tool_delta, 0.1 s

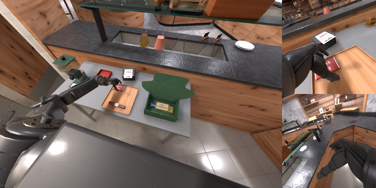R 486 57 223, 17 57 81, 96 10 -27, 81, tips 13 -10 103, 18 89 104, 3 90 105, -11 90 102, -24 88 86. L -188 632 506, 41 91 -11, -26 0 -97, 48, tips 13 2 104, 12 -80 105, 6 -37 62, -8 -33 55, -18 -33 50. Base. Head 17 56. Camera 1502, 0 83 56, 100 0 0

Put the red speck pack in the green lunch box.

R500500500 L453480497501500499499t500500500i500500500m500500500r500500500l500500500 B500500500
